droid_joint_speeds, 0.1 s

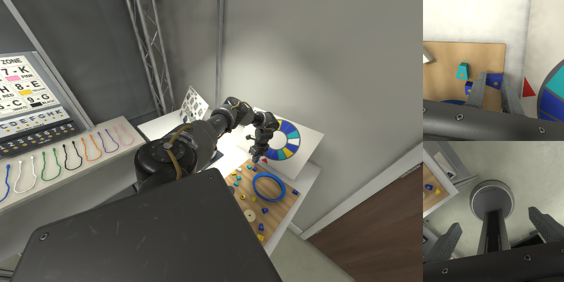R joints 116 11 -89 143 -72 20 -134, 305 -88 332, 0 0 -100, 0 -100 0, 110. L joints 78 44 -108 54 -64 8 20, 569 511 49, 0 0 -100, 99 12 0, 24. Torso joints 856. Base. Head 67 41. Camera 84 78 719, 29 69 -66, 92 -39 0

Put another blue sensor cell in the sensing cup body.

[0.01, 0.01, 0.01, -0.02, 0.00, 0.02, -0.02, 0.00, 0.28, 0.76, -0.25, 0.89, 0.22, -0.20, 0.26, 0.84, -0.006, 0.000, 0.000, 0.00, 0.00, 0.00]
